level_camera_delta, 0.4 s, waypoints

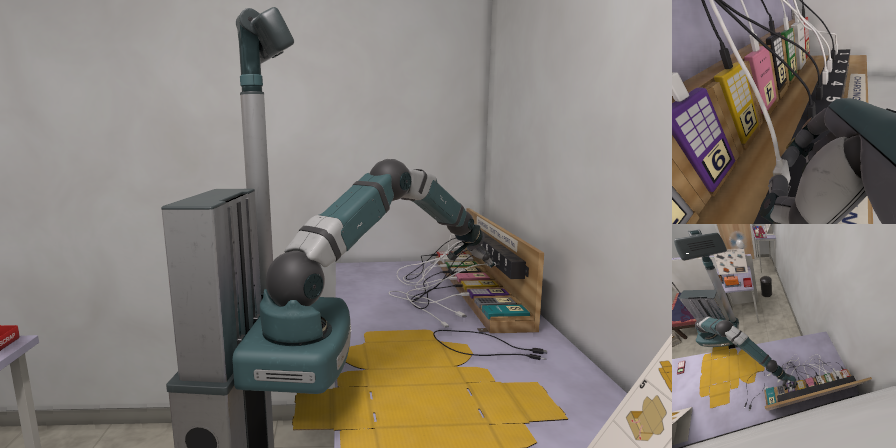R 485 436 1408, 68 73 -4, 4 2 100, 5, tips 18 33 107, 18 60 108, 7 45 62. Base. Camera 580, -1 20 98, 100 3 0

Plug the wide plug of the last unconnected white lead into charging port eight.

R505500500500501500495t501519488i504482488m500500500
